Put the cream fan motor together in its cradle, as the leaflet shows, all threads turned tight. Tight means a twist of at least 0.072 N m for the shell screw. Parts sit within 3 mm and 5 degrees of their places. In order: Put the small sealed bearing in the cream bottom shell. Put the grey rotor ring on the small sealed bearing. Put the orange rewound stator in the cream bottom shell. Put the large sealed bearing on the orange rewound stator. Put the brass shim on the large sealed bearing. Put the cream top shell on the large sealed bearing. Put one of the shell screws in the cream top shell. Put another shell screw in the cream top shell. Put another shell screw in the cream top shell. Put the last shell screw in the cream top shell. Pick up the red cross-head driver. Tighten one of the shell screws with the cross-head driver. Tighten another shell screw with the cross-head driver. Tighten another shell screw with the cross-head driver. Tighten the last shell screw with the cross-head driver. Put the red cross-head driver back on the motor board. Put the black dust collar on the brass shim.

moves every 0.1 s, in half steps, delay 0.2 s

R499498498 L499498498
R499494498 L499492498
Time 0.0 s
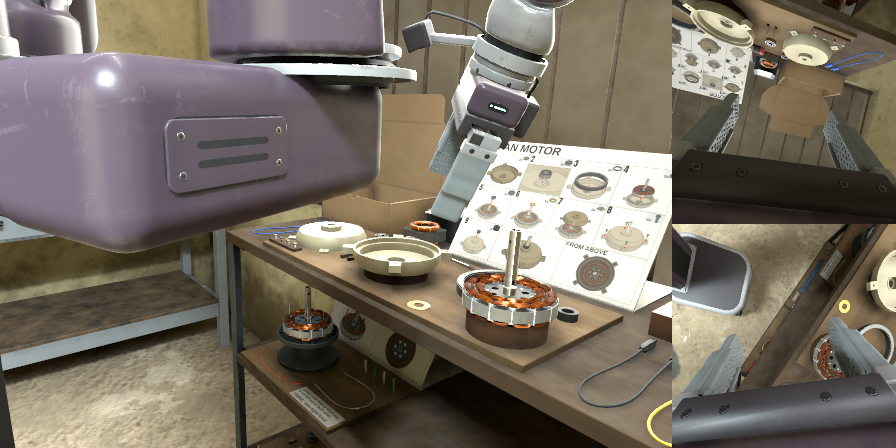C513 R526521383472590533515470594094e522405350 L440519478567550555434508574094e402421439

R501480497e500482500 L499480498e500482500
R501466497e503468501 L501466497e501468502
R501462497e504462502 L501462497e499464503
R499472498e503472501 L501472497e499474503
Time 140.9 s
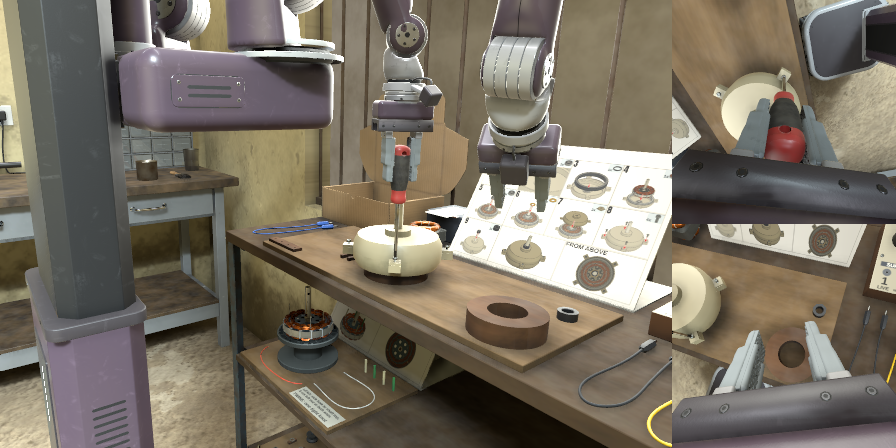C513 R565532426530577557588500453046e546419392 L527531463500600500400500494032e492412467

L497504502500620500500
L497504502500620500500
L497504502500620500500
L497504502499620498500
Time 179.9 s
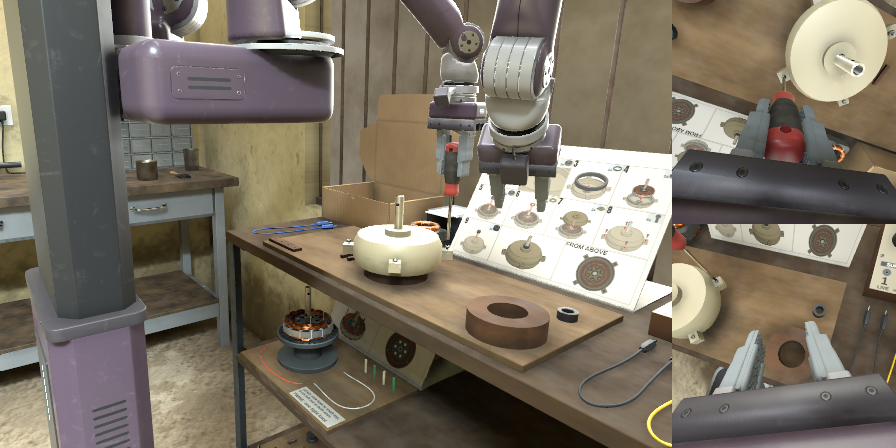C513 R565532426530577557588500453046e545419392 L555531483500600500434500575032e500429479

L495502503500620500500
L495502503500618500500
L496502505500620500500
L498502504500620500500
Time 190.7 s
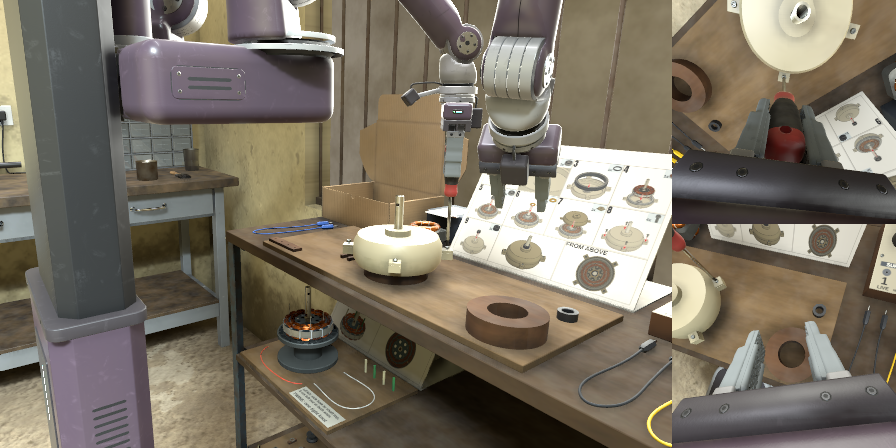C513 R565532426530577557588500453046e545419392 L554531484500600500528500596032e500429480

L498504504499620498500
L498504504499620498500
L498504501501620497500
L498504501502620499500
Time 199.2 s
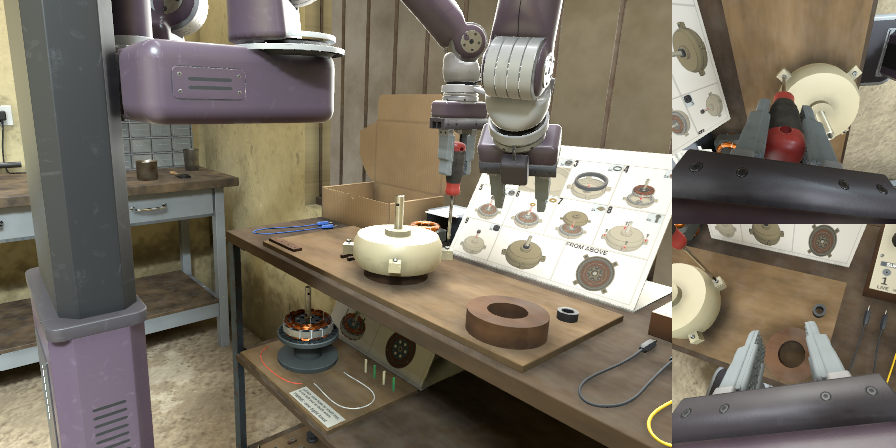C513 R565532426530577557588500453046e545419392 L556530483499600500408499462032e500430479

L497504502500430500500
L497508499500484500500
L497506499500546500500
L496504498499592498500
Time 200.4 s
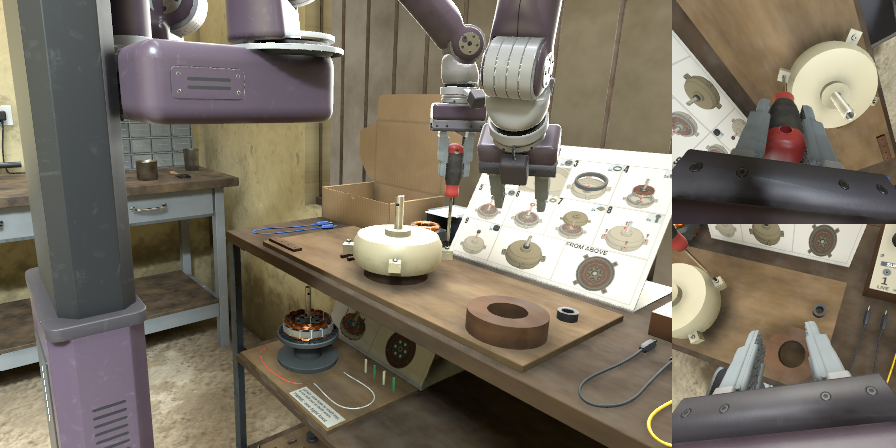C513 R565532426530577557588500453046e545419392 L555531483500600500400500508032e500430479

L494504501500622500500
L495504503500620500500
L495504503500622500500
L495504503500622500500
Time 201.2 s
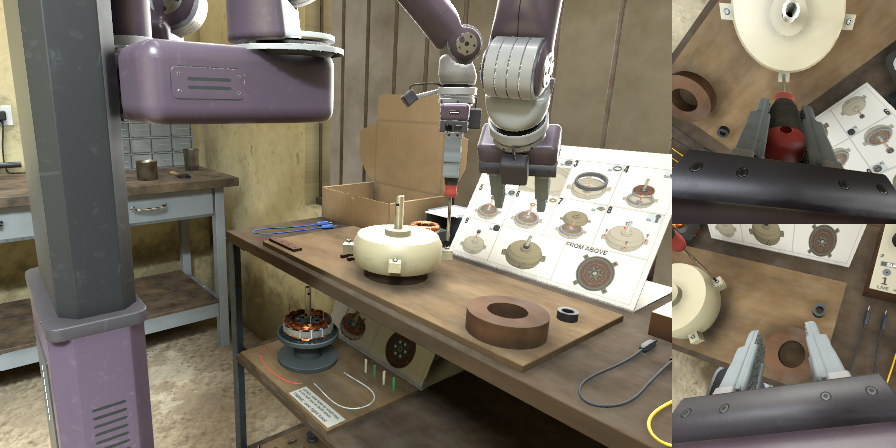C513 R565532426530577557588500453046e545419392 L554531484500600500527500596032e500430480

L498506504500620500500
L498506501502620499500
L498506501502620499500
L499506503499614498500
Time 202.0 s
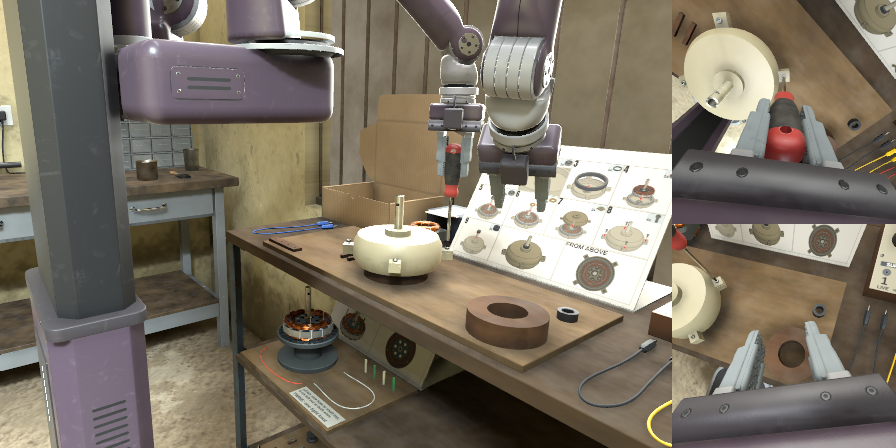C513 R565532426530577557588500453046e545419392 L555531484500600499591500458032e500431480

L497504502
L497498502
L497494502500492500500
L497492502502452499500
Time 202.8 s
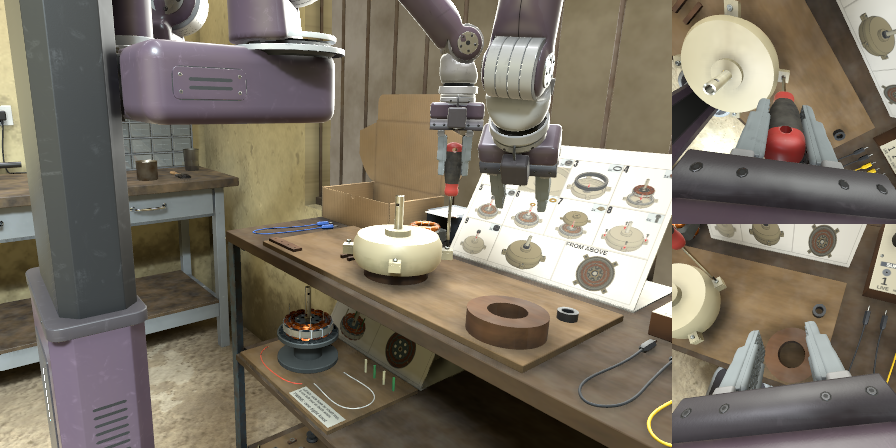C513 R565532426530577557588500453046e545419392 L555531485501600500599499490032e500429480

L496498498500382500500
L496498498500382500500
L496498498500384500500
L496498498500382500500
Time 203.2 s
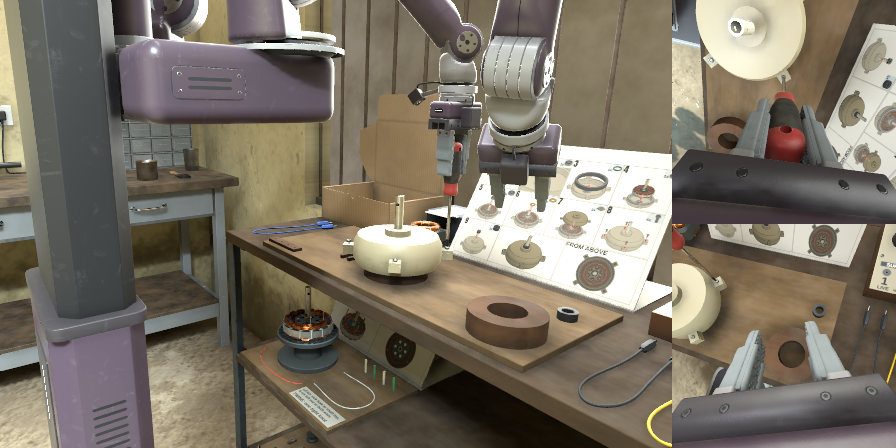C513 R565532426530577557588500453046e545419392 L555531484500600501578499562032e500429480

L498498497500382500500
L498498497500380500500
L499498498500380500500
L499496498499382498500
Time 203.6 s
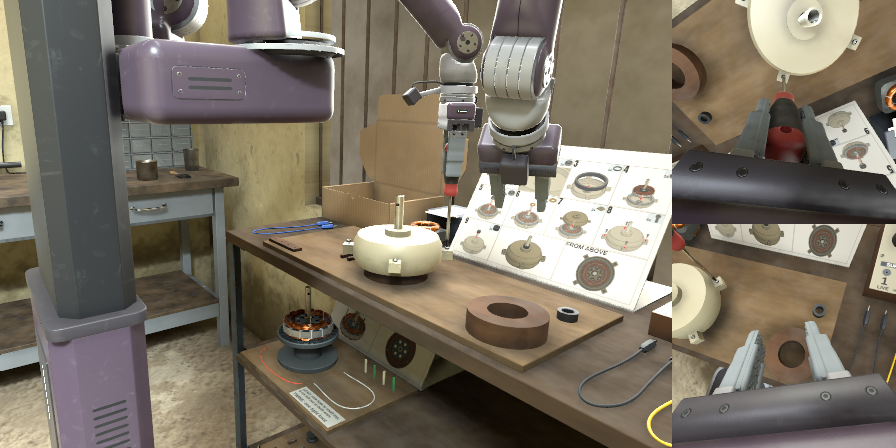C513 R565532426530577557588500453046e545419392 L554531484500600501503499600032e500429479

L500496500499382498500
L500496500500382500500
L500498500500380500500
L500498500502382499500
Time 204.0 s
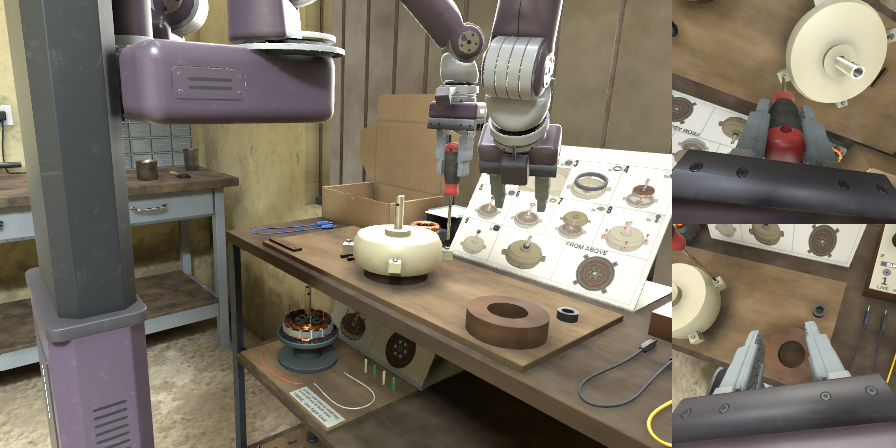C513 R565532426530577557588500453046e545419392 L555531483500600500418500557032e500429479

L501498502502384499500
L501498502500382500500
L499498503500380500500
L497498502500382500500
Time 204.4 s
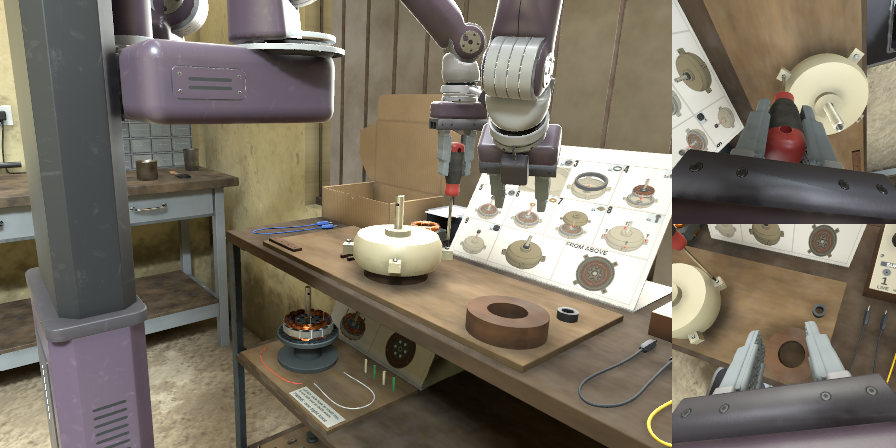C513 R565532426530577557588500453046e545419392 L556531483500600500404500473032e500430479

L495498503500388500500
L495504503500432500500
L497510502502482499500
L497508499502544499500
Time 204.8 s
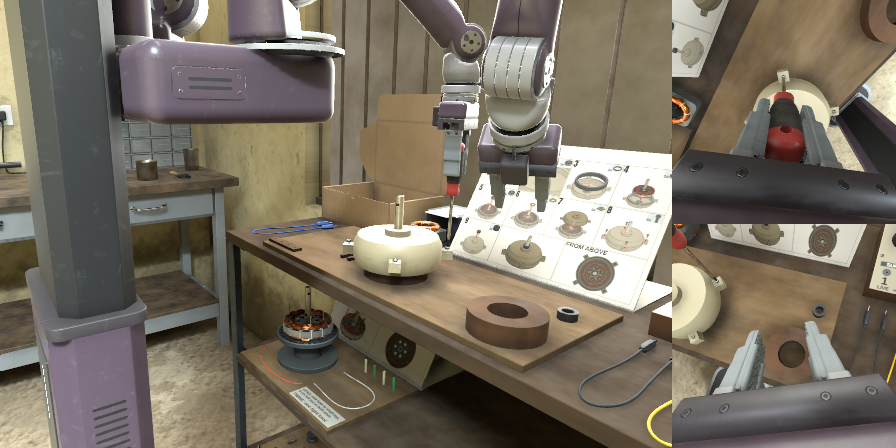C513 R565532426530577557588500453046e545419392 L556531484500600499450499414032e500430480

L497504499500594500500
L497506499500616500500
L496506500500620500500
L495506499499622498500
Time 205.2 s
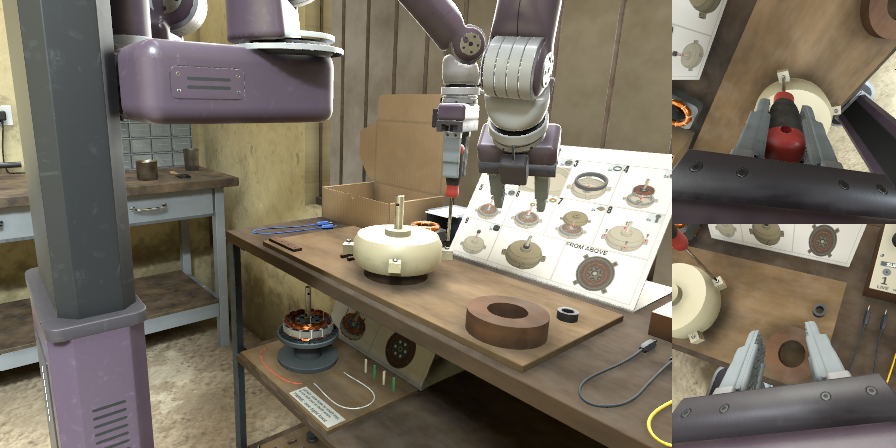C513 R564532425530577557588500453046e545419392 L556531483500600500438500421032e501431480

L495506499499620498500
L495506499500620500500
L496506500500622500500
L494506501499622498500
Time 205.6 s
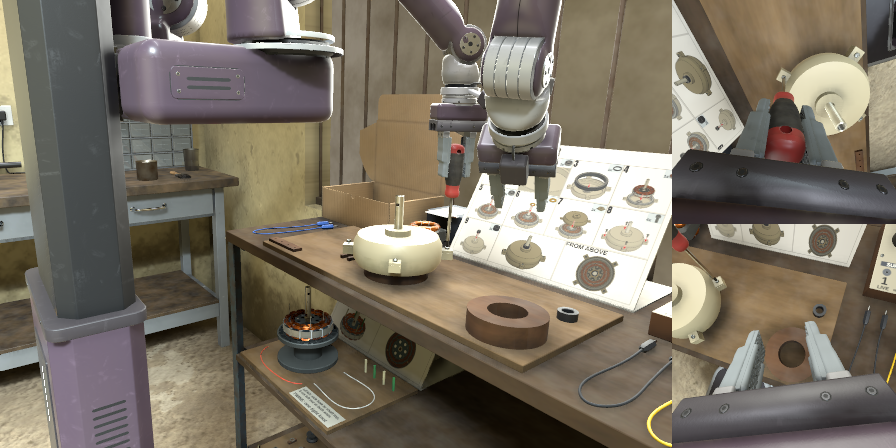C513 R564532426530577557588500453046e545419392 L555531483499600500400499497032e501431479

L494506501499620498500
L494506501499620498500
L495506503500620500500
L497506502500620500500
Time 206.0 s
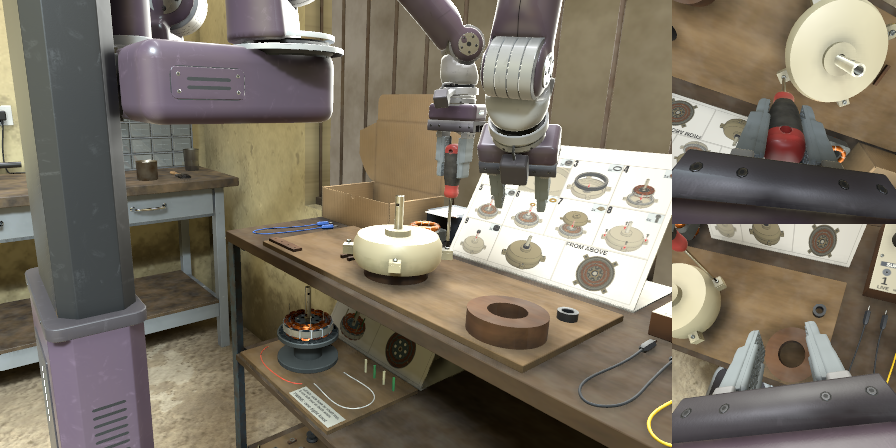C513 R565532426530577557588500453046e545419392 L555531483500600500427500568032e500430479

L497506502500622500500
L497506502499622498500
L495506503499620498500
L497506502499620498500
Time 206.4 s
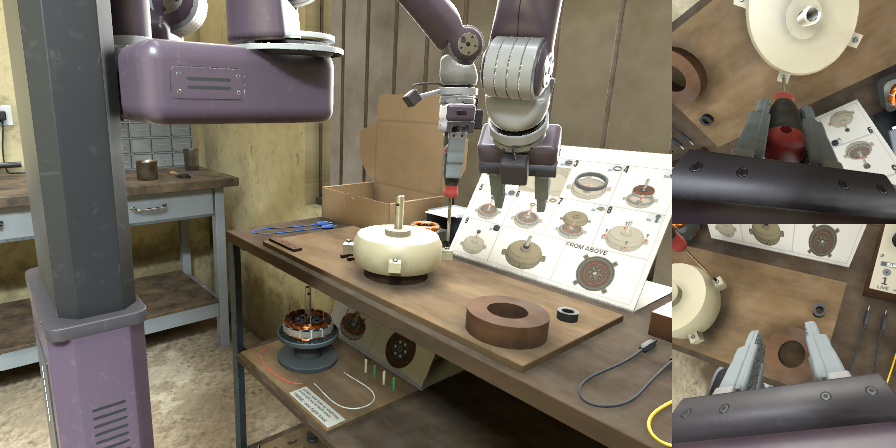C513 R565532426530577557588500453046e545419392 L555531484500600500505500600032e500430479

L498506504500622500500
L499506503500620500500
L499506503500620500500
L498506501501620497500
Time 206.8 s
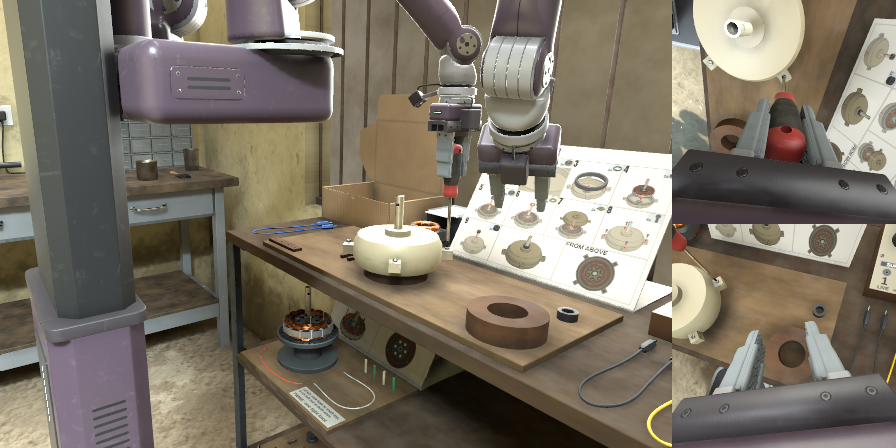C513 R565532426530577557588500453046e545419392 L555531484500600500587500550032e500430480

L498506501501612497500
L498506501500572500500
L498506501500528500500
hold
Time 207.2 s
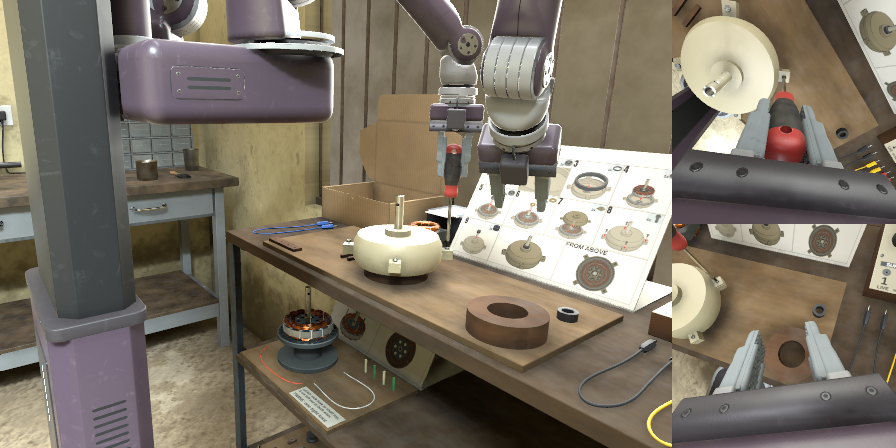C513 R564532426530577557588500453046e545419392 L555531484500600500594500467032e500430480

hold
L496500500
L496494500500494500500
L496494500500452500500
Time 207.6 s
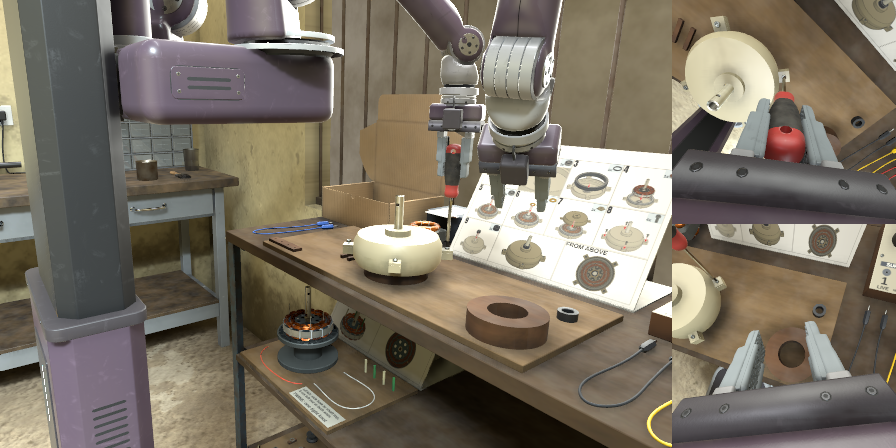C513 R565532426530577557588500453046e545419392 L555531484500600500590500456032e500431480

L494494501500408500500
L493496500500386500500
L495496499501382502500
L495498499501382502500
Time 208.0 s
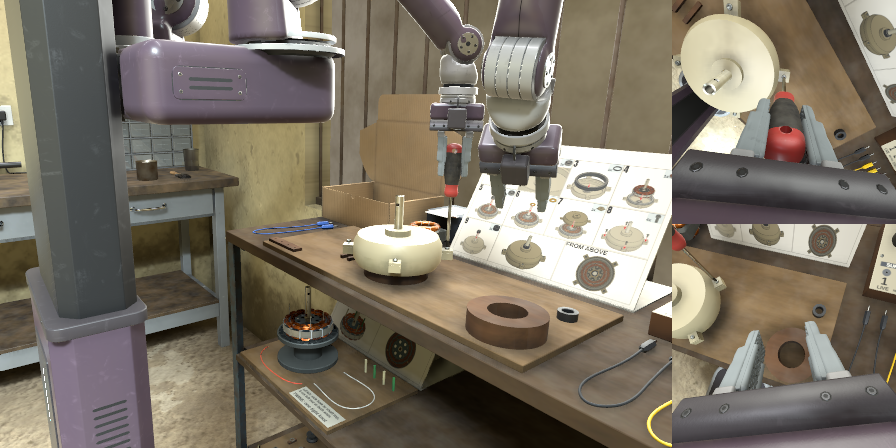C513 R565532426530577557588500453046e545419392 L555531484500600500599500489032e500430480

L496498498500382500500
L496498498500380500500
L496498498500382500500
L496498498500382500500
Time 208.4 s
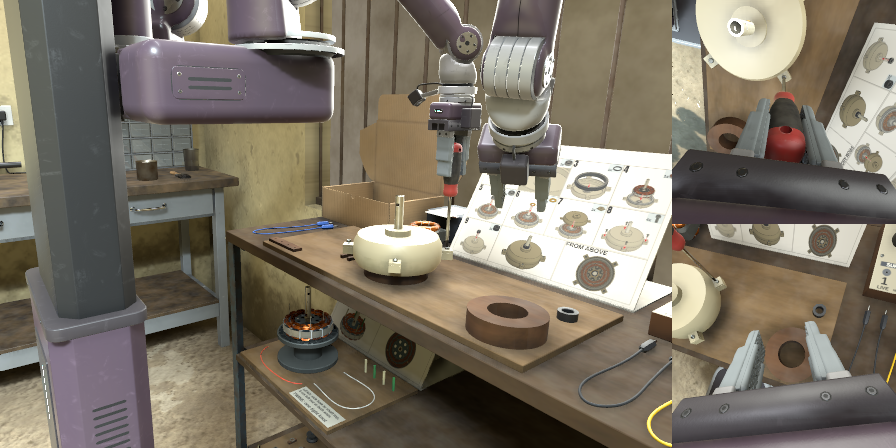C513 R565532426530577557588500453046e545419392 L554531484500600500579500562032e500429480

L496498498500380500500
L498498497500380500500
L499498498500384500500
L499498498500382500500
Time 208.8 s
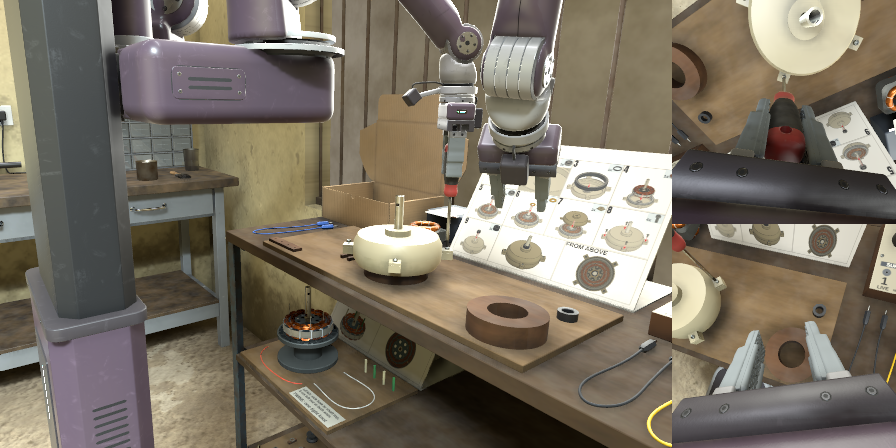C513 R565532426530577557588500453046e545419392 L554531484500600500491500600032e500429479

L500498500500382500500
L500498500500380500500
L500498500500382500500
L500498500500382500500
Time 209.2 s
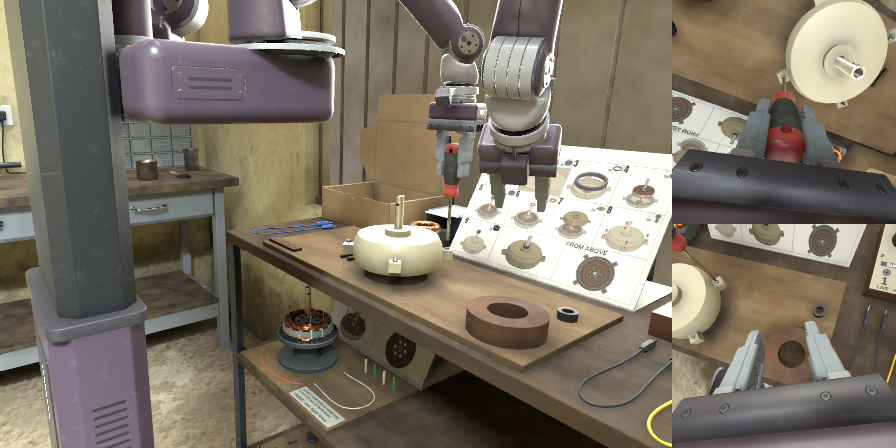C513 R565532426530577557588500453046e545419392 L555531483500600500418499557032e500430479

L501498502500380500500
L499498503502382499500
L498498504502382499500
L497496502500382500500
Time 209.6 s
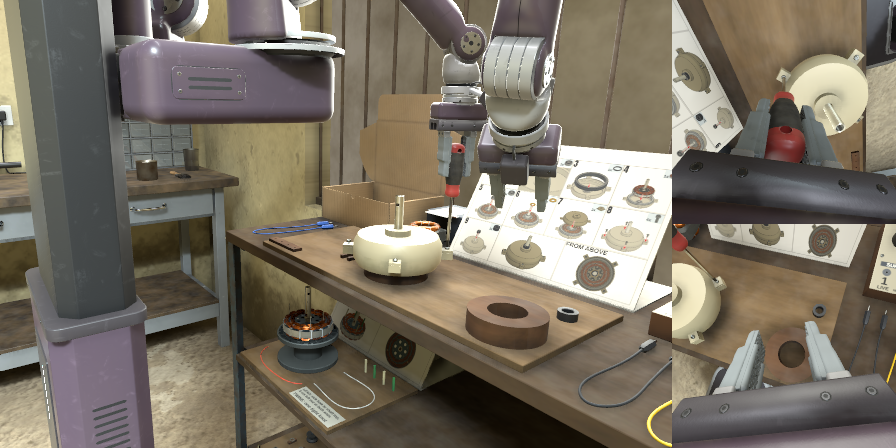C513 R565532426530577557588500453046e545419392 L556531483499600500404499472032e501431479

L497498502500390500500
L498504501502430499500
L498510501
L498506501500496500500
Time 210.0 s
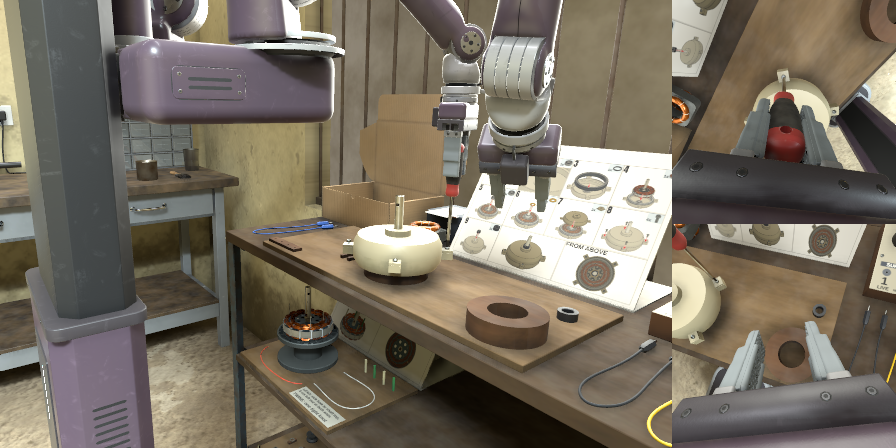C513 R565532426530577557588500453046e545419392 L556531484500600499458499409032e501430480

L497506502
hold
hold
L497506499499550498500
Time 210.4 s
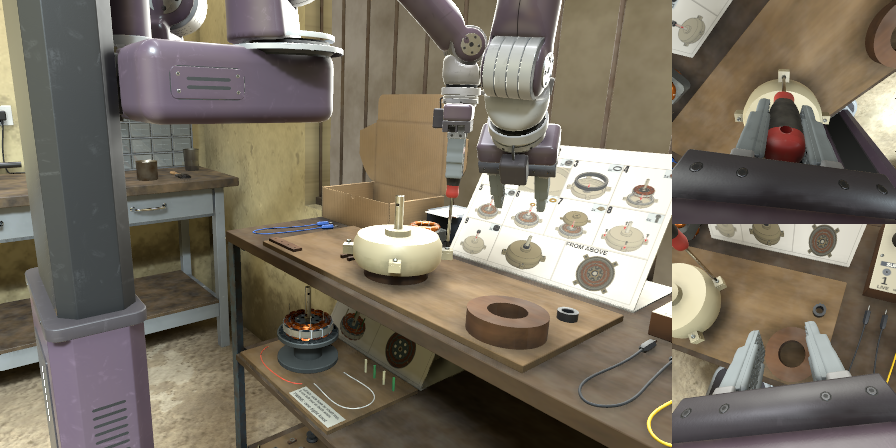C513 R564532426530577557588500453046e545419392 L556531484499600500469500405032e501431480

L496506498499600498500
L496506498499620498500
L495506499499622498500
L495506499499622498500
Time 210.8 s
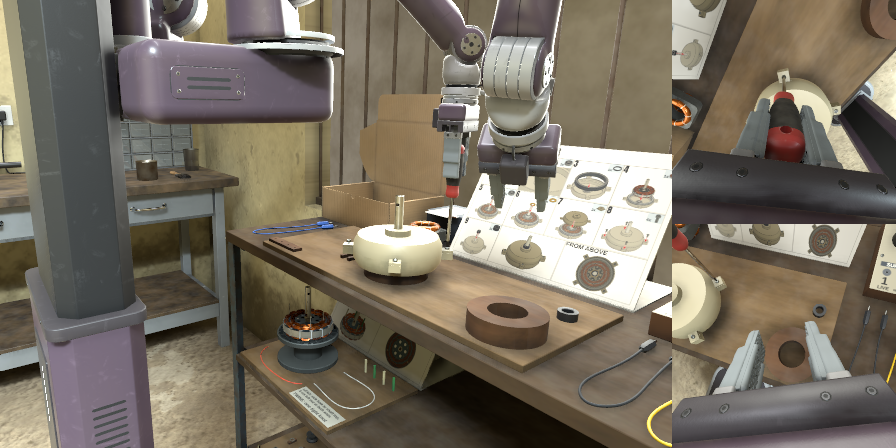C513 R565532426530577557588500453046e545419392 L556531484499600500448499415032e501431480

L495506499500624500500
L495506499500622500500
L493506500499622498500
L494506501499624498500
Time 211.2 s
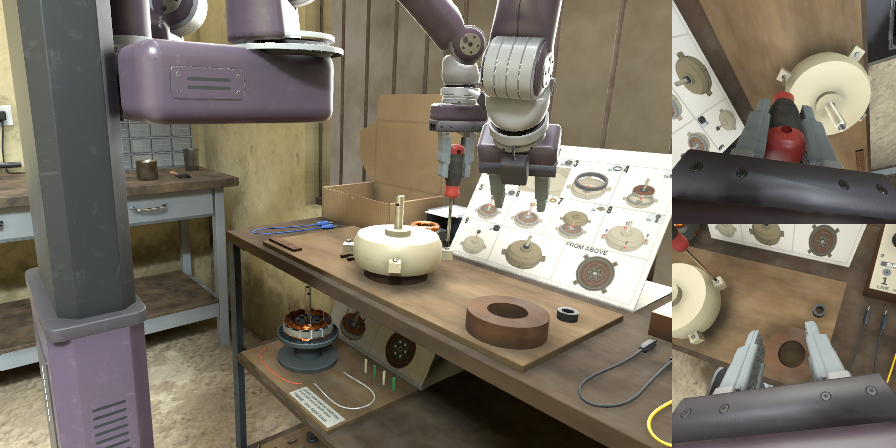C513 R565532426530577557588500453046e545419392 L555531483500600500401500487032e501431479

L494506501500624500500
L494506501500620500500
L495506503500620500500
L495506503500606500500
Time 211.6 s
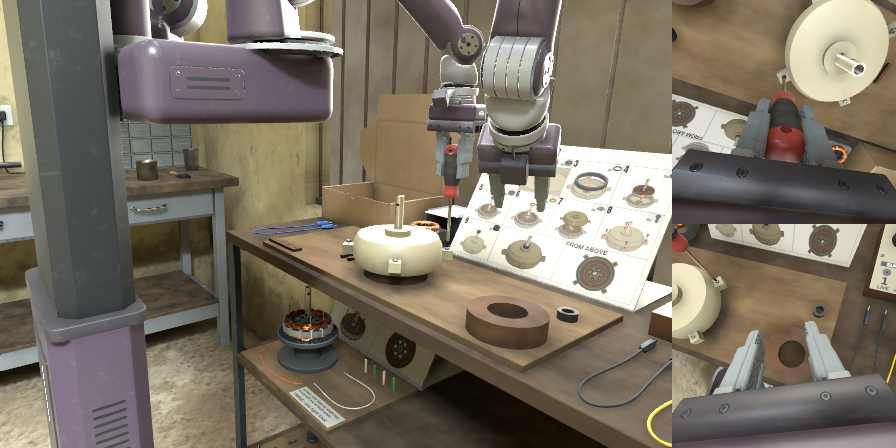C513 R564532426530577557588500453046e545419392 L555532483500600500435500576032e500430479

L497506502500588500500
L497506502500570500500
L497506502500558500500
L496506500500550500500
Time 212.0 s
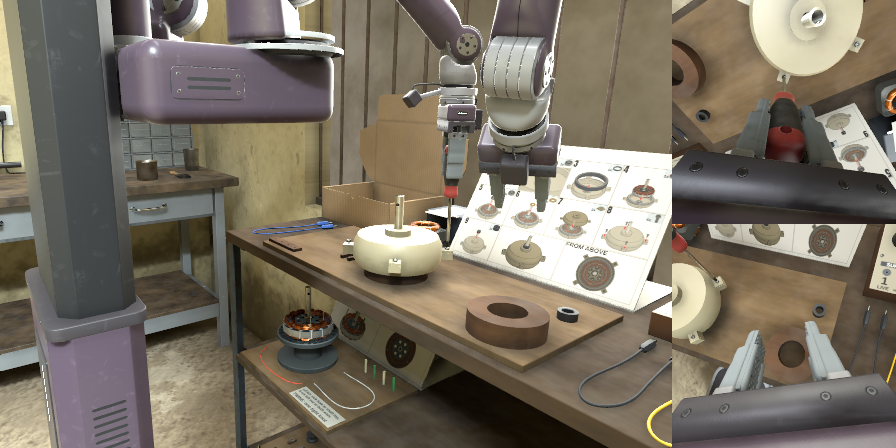C513 R565532426530577557588500453046e545419392 L554532484500600500500500600032e500430479

L496506500500548500500
L495506503500548500500
L495506503500550500500
L497506502500550500500
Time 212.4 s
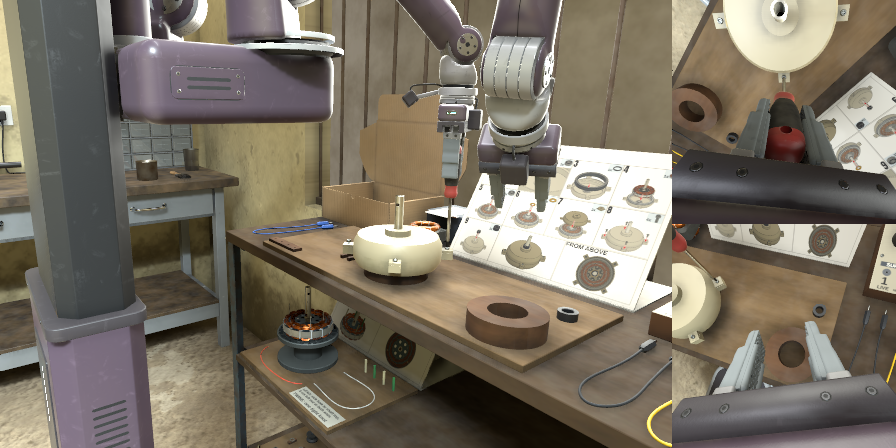C513 R565532426530577557588500453046e545419392 L555532484500600500543500590032e500430479

L497506502500548500500
L497506502500536500500
L497498499500486500500
L497498499
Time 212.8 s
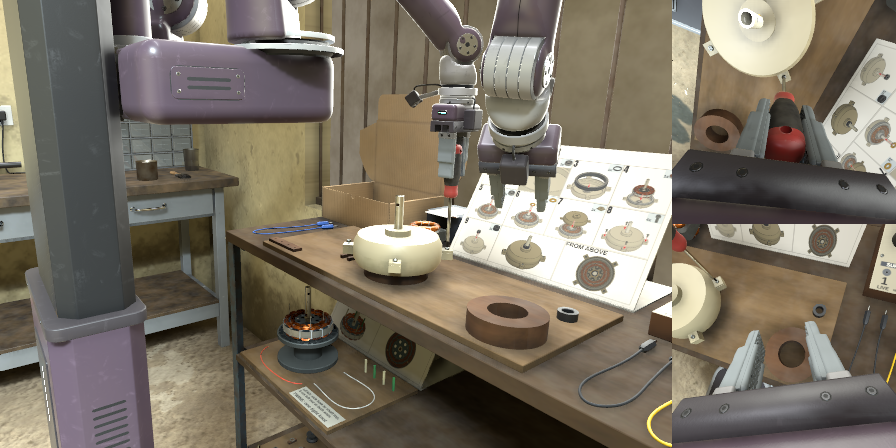C513 R565532426530577557588500453046e545419392 L555532484500600500568500573032e500430480

hold
hold
hold
L496488500
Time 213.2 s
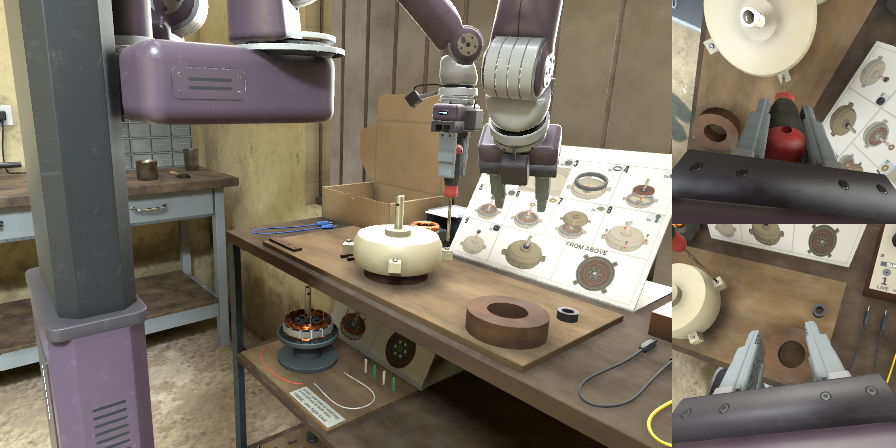C513 R565532426530577557588500453046e545419392 L555532484500600500566500575032e500430480

L497478502
L497474502500494500500
L495478503500486500500
L494480506500468500500
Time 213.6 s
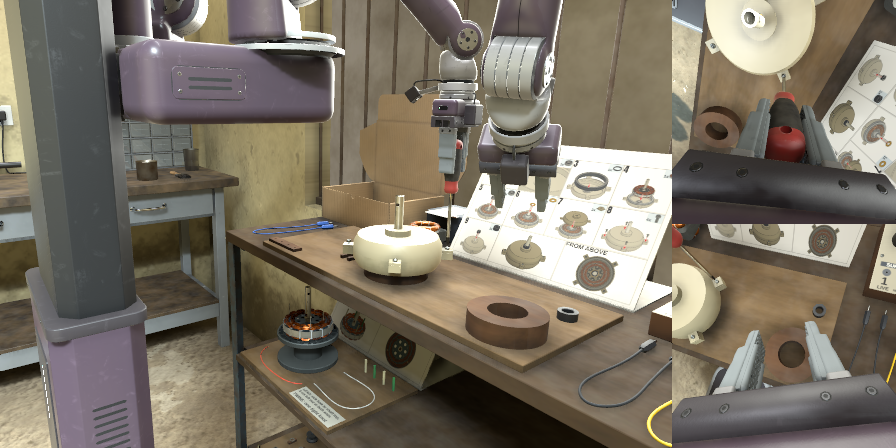C513 R565532426530577557588500453046e545419392 L555529484500600500567500574032e499428480

L490482511500446500500
L486480516500422500500
L484476519500406500500
L483476522501396502500
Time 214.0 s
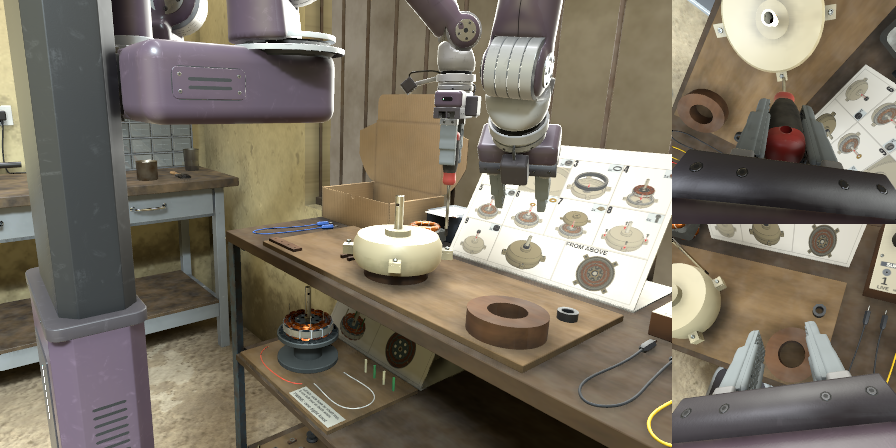C513 R565532426530577557588500453046e545419392 L554525486500600500540500591032e498425480

L481480523501394502500
L481488526500392500500
L479494527500392500500
L478498530500392500500
